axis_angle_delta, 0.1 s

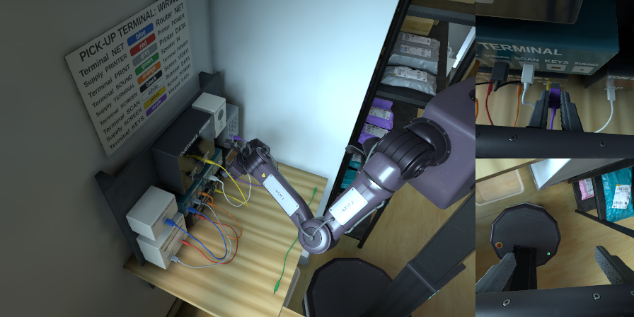R 262 -20 110, 2 -17 -99, 35 -92 16, 110. L 532 458 175, 48 32 -82, 56 -83 0, 15. Base. Camera -181 835 1110, 59 -35 -73, -51 -86 0

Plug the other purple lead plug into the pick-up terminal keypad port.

right position: 0.1 0.0 0.0
left position: 0.4 0.3 0.0; rotation: -0.49 0.55 0.68 0.1; gripper: 0.0
base: 0.0 0.0 0.0
